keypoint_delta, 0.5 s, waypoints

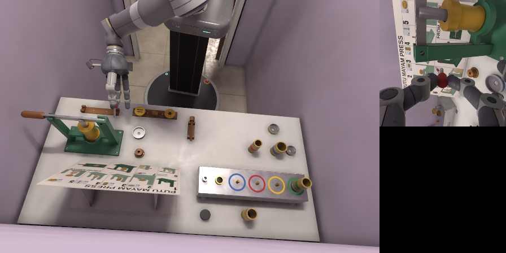R -222 763 446, 2 43 -90, -1 90 43, 11, tips 0 -19 175, 30 94 176, 0 15 177, -30 97 176. Base. Camera 1771, 7 90 42, 100 -8 0

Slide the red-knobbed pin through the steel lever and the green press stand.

R484530517482422490483407467t500524488m500463478r500500500 B500500500
